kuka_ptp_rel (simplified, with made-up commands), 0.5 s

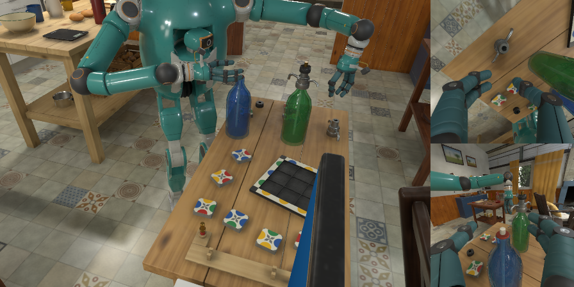R joints 54 50 -46 120 116 -18 39, 409 64 276, 11 99 0, 99 -11 0, 88, tips 0 -53 146, 12 52 147, -12 52 147. L joints 59 79 -33 78 -86 94 -66, 497 454 161, -1 -18 -98, 22 -96 17, 35, tips 0 26 145, 12 -26 147, -12 -26 147. Torso joints 452. Base. Camera 1368 -351 708, -76 28 -59, 34 94 1

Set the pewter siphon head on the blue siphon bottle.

R: PTP_REL {A1 -9.09, A2 2.27, A3 8.08, A4 -2.79, A5 7.51, A6 -11.37, A7 -12.06}
R: GRIP(116.6)
R: SET_thumb({thumb_x 0.0, thumb_y -3.4, thumb_z -0.3})
R: SET_index({index_x 0.0, index_y 3.9, index_z 0.1})
R: SET_middle({middle_x 0.0, middle_y 3.5, middle_z -0.2})
L: PTP_REL {A1 6.34, A2 -10.28, A3 -8.18, A4 -5.28, A5 -14.02, A6 -2.09, A7 0.37}
L: GRIP(35.8)
